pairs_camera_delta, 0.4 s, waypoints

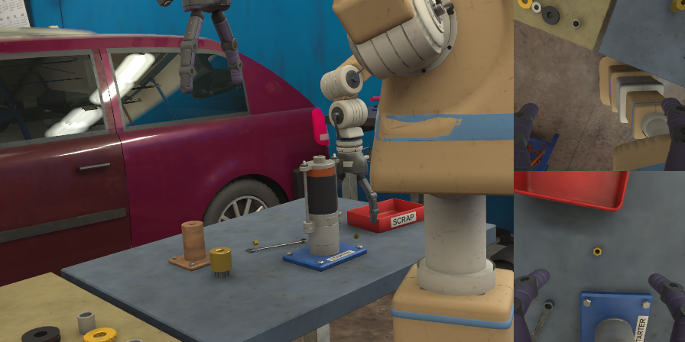R 224 99 1497, 7 98 19, 65 10 -75, 106, tips 0 -61 147, 0 61 147. L -63 -134 922, 7 98 19, 43 -20 88, 126, tips 0 75 146, 0 -74 147. Base. Camera 470, -7 -98 -19

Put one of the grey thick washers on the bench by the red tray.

R: position x=-32 y=-84 z=-49 rotation rx=+0.0 ry=+0.0 rz=-0.3 grip=-26 thumb thumb_x=+0 thumb_y=+10 thumb_z=+0 index index_x=+0 index_y=-18 index_z=-2 | L: position x=+0 y=+0 z=+0 rotation rx=+0.1 ry=+0.0 rz=+0.0 | base forward=+0 left=+0 turn_left=+0.0
